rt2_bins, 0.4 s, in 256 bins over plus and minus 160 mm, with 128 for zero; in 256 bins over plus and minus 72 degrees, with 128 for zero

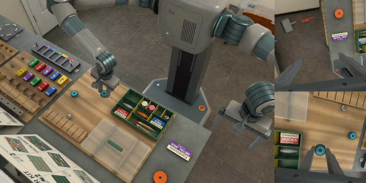R 530 -177 94, 1 -19 -98, 1 -98 19, 37. L 494 422 259, 0 0 -100, 0 -100 0, 128. Base. Camera 975 352 1053, -46 -34 -82, -57 82 -1

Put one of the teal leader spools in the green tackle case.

0 82 180 126 105 128 128 191 128 128 128 128 128 128 0 128 128 128
